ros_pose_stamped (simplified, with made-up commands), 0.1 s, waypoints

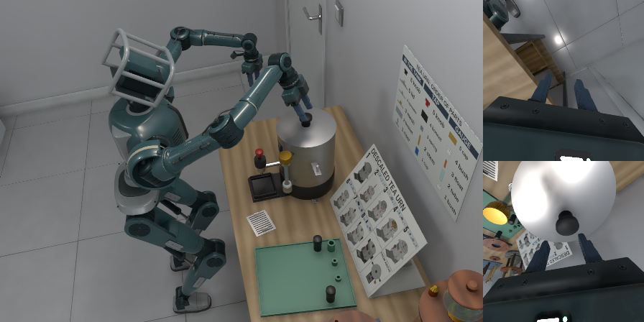R 593 -133 368, 35 -20 -91, 50 87 0, 56. L 490 417 132, 1 0 -100, 65 76 1, 44. Base. Camera 287 -1345 1432, 3 70 -71, 98 -16 -11
right_pose: {position: {x: 0.5929, y: -0.1332, z: 0.3682}, orientation: {x: 0.253, y: 0.945, z: -0.054, w: 0.200}}
right_gripper: {position: 0.0558}
left_pose: {position: {x: 0.4895, y: 0.4173, z: 0.1317}, orientation: {x: 0.348, y: 0.937, z: 0.003, w: 0.004}}
left_gripper: {position: 0.0445}
base: {forward: 0.0000, left: 0.0000, turn_left: 0.000}

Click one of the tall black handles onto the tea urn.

right_pose: {position: {x: 0.5779, y: -0.2612, z: 0.3379}, orientation: {x: 0.334, y: 0.919, z: -0.070, w: 0.196}}
right_gripper: {position: 0.0453}
left_pose: {position: {x: 0.4897, y: 0.4170, z: 0.1317}, orientation: {x: 0.348, y: 0.937, z: 0.003, w: 0.004}}
base: {forward: 0.0002, left: -0.0001, turn_left: 0.000}
